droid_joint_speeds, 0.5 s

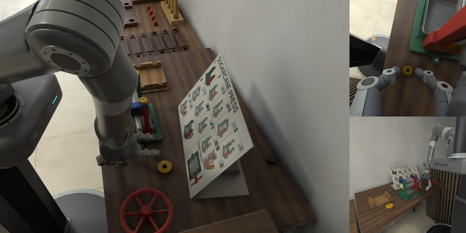R joints 22 56 26 142 43 -7 -72, 299 121 33, -14 30 -94, 88 47 2, 38, tips 0 -32 176, 30 125 156, 0 29 178, -30 125 157. Torso joints 884. Base. Camera 532 -427 845, -6 68 -73, 100 9 0

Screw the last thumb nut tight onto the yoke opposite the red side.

[0.01, 0.05, 0.01, -0.01, -0.01, -0.05, 0.02, 0.75, 0.000, 0.000, -0.002, 0.000, 0.000, 0.000, 0.000, 0.000, 0.000, 0.000, 0.000, 0.000, 0.000, 0.000, 0.000, 0.000]
